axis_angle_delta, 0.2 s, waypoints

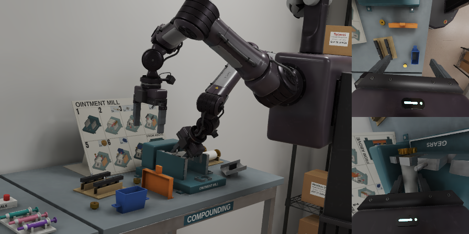R 532 -34 83, 65 -14 -74, -73 15 -67, 39. L 459 272 252, 0 0 -100, -96 27 0, 110. Base. Camera -428 1528 549, 52 -84 -17, -84 -54 8

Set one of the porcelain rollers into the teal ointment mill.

right position: 0.0 0.0 -0.4; rotation: 0.27 0.00 0.96 0.9; gripper: 3.6
left position: 0.0 0.0 0.0
base: 0.0 0.0 0.0
